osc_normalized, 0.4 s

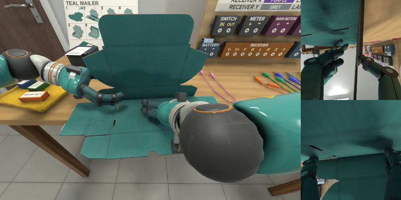R 437 -54 18, 80 5 -60, -2 100 5, 126, tips 0 -78 144, 12 77 145, -12 76 146. L 461 96 61, 4 -93 -36, 98 -3 18, 28, tips 0 22 145, 12 -23 147, -12 -23 147. Base. Head 0 42. Camera 191 0 266, 74 0 -67, 0 -100 0

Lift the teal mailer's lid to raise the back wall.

[0.000, 0.000, 0.000, 0.000, 0.000, 0.000, -0.95, 0.000, 0.000, 0.000, 0.000, 0.000, 0.000, 0.000, 0.000, 0.000, 0.108, -0.016, 0.056, -0.042, 0.381, 0.184, 0.57, 0.000, 0.006, 0.002, 0.000, 0.000, 0.000, 0.000, 0.000, 0.000, 0.000, 0.000, 0.000, 0.000, 0.000]
